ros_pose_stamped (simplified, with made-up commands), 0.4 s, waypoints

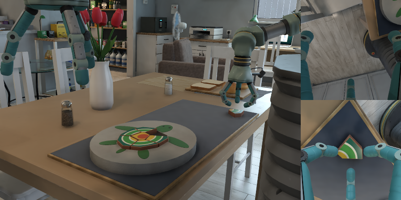R 337 -499 51, 1 0 -100, -16 99 0, 52, tips 0 -34 135, 29 17 135, -29 17 135. L 530 250 278, 0 0 -100, 0 -100 0, 142, tips 0 82 147, 71 -41 147, -71 -41 147. Base. Camera 204 643 360, 38 -89 -26, -92 -40 2
right_pose: {position: {x: 0.3371, y: -0.4985, z: 0.0506}, orientation: {x: -0.078, y: 0.997, z: 0.001, w: 0.004}}
right_gripper: {position: 0.0519}
right_thumb: {thumb_x: 0.0000, thumb_y: -0.0342, thumb_z: 0.1351}
right_index: {index_x: 0.0295, index_y: 0.0169, index_z: 0.1347}
right_middle: {middle_x: -0.0292, middle_y: 0.0166, middle_z: 0.1353}
left_pose: {position: {x: 0.5298, y: 0.2505, z: 0.2776}, orientation: {x: -1.000, y: 0.000, z: 0.001, w: 0.001}}
left_gripper: {position: 0.1421}
left_thumb: {thumb_x: 0.0000, thumb_y: 0.0820, thumb_z: 0.1466}
left_index: {index_x: 0.0711, index_y: -0.0410, index_z: 0.1465}
left_middle: {middle_x: -0.0711, middle_y: -0.0411, middle_z: 0.1465}
base: {forward: 0.0000, left: 0.0000, turn_left: 0.000}

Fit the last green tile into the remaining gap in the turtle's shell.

right_pose: {position: {x: 0.3368, y: -0.4993, z: 0.0184}, orientation: {x: -0.078, y: 0.997, z: 0.001, w: 0.004}}
right_gripper: {position: 0.0459}
right_thumb: {thumb_x: 0.0000, thumb_y: -0.0292, thumb_z: 0.1331}
right_index: {index_x: 0.0255, index_y: 0.0149, index_z: 0.1327}
right_middle: {middle_x: -0.0262, middle_y: 0.0146, middle_z: 0.1332}
left_pose: {position: {x: 0.5299, y: 0.2504, z: 0.2775}, orientation: {x: -1.000, y: 0.000, z: 0.001, w: 0.000}}
